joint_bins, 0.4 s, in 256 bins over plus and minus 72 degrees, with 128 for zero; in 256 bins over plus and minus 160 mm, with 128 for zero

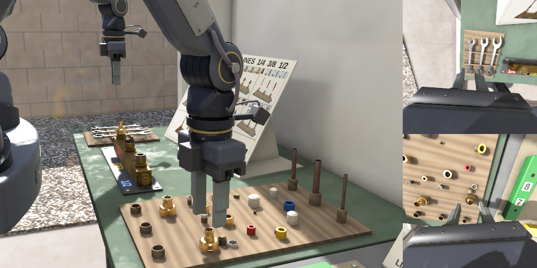R joints 16 34 5 112 -40 36 6, 417 -285 849, 0 0 -100, 24 -97 0, 43. L joints 27 24 -10 89 -14 56 -29, 409 491 951, 0 0 -100, 0 -100 0, 24. Torso joints 529. Base. Camera 195 -843 1131, 34 91 -26, 94 -35 1

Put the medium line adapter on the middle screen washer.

129 129 128 127 128 127 126 99 128 128 128 128 128 128 128 55 128 128 128 128
